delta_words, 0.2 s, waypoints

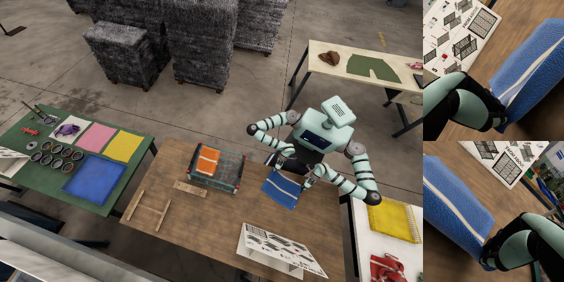R 526 1231 515, 0 100 1, -60 1 -80, 1, tips 12 29 105, 18 42 106, 3 43 106. L 699 1233 384, 1 100 1, 61 -1 79, 0, tips 13 -28 105, 18 -40 105, 4 -42 105. Base. Camera 2125, 2 85 53, 100 -2 0

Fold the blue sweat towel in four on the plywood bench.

R right 1 up 26 away 1 tipaway 2 tipright 1 close 1t503525490i499485493m501492496 L right 1 up 26 away 1 tipaway 1 tipright 1 close 1t502476490i498514493m500508496 B500500500
